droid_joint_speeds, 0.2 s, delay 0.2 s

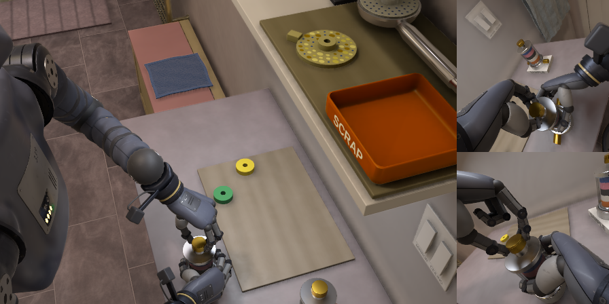R joints -5 13 -41 93 64 -20 12, 356 110 81, -14 89 -42, 99 16 0, 58, tips 15 9 124, 22 81 126, 5 84 125, -12 85 121, -27 81 110. L joints 5 38 -46 135 9 -77 36, 354 108 153, 0 1 -100, -92 40 0, 22, tips 15 -30 124, 24 -68 126, 6 -65 125, -10 -40 62, -21 -39 56. Torso joints 903. Camera 379 -590 1140, 5 70 -72, 100 -9 -2

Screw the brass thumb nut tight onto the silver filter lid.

[0.00, 0.00, 0.00, 0.00, -0.01, 0.00, 0.00, 0.55, 0.000, 0.000, 0.000, 0.000, 0.000, 0.000, 0.000, 0.000, 0.000, 0.000, 0.000, 0.000, 0.000, 0.000, 0.000, 0.89, 0.30, -0.52, -0.49, 2.01, 0.49, -2.38, 0.93, -0.001, 0.007, -0.001, 0.000, 0.000, 0.000, 0.000, 0.000, 0.000, 0.000, -0.004, -0.008, -0.001, -0.005, -0.003, 0.000]
